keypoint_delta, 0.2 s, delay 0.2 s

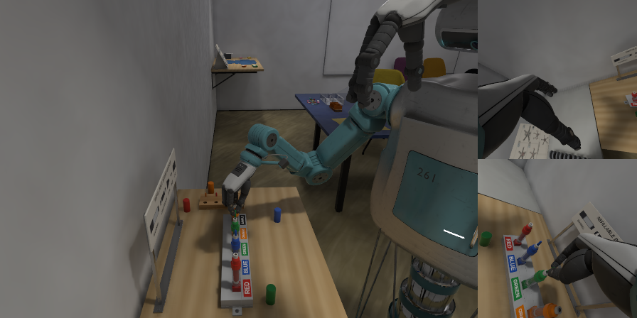R -13 493 703, -6 100 -5, -76 -8 -65, 0, tips 15 39 124, 16 55 125, 7 44 66. L 189 82 382, 0 100 0, 85 0 53, 96, tips 15 12 123, 21 -106 124, 4 -106 125. Base. Camera 1465, 0 43 90, 100 1 0

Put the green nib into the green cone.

R500509500499501500499501500t501506498i501494498m500500500 L500500500 B500500500
